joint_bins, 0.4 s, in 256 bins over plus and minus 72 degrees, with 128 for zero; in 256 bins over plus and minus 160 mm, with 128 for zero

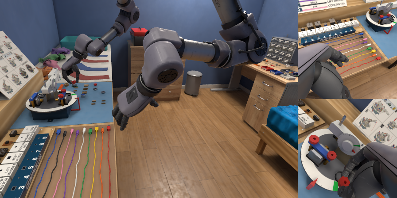R joints -52 21 116 -13 -38 51, 169 -381 164, -9 3 -100, 92 -38 -9, 16, tips 14 26 125, 21 59 125, 5 56 125, -12 43 55, -28 40 51. L joints -35 26 138 51 -86 0, 180 211 269, -53 -26 -81, -77 55 32, 96, tips 15 12 123, 26 -105 124, 5 -106 125, -16 -106 122, -40 -102 103. Torso joints 772. Base. Camera 493 598 568, -60 -65 -46, -75 66 5

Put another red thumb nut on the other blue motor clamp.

139 140 141 177 115 54 2 128 128 128 128 128 128 128 128 128 128 128 128 128 128 128 128 128 128 128 128 128 255 128 128 128 128 128 128 128 128 128 128 128 128 128 128 128 128 128 128 128
